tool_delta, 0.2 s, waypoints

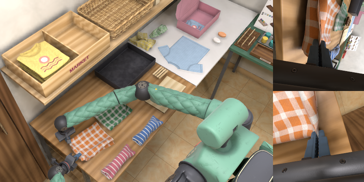R -372 1622 837, -1 100 1, -77 0 -64, 4. L -288 1609 729, 43 51 74, 37 -85 37, 3. Base. Camera 2474, 3 80 61, 100 -4 0

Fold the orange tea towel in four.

R500485487500500500496 L497522506516500504501 B500500500
